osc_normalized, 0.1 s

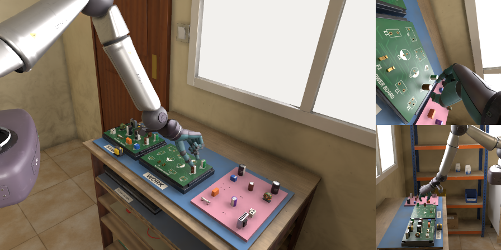R 604 115 895, 28 -39 -88, 82 57 2, 17, tips 16 25 124, 16 70 126, 6 43 73, -10 40 64, -22 39 57. Camera 215 -527 1407, 43 78 -45, 89 -46 6

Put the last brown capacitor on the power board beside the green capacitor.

[0.093, -0.087, 0.012, -0.006, 0.001, -0.072, 0.65, 0.000, 0.000, 0.000, 0.000, 0.000, 0.000, 0.000, 0.000, 0.000, 0.000, 0.000, 0.006, 0.000, 0.000, 0.000]
